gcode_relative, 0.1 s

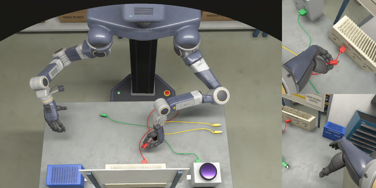R 401 -402 148, 0 38 -93, 100 0 0, 96, tips 15 -12 123, 21 106 124, 4 106 125, -13 107 122, -28 104 102. L 506 23 81, 30 -70 -65, -48 -70 53, 7, tips 15 -35 125, 24 -58 126, 6 -56 125, -10 -42 56, -22 -42 51. Base. Camera 1004 -3 1866, -40 0 -92, -1 100 0

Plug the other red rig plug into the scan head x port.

T2 G91 G1 X1.3 Y20.5 Z-0.2 A-3.4 B1.6 C1.8 S0.0
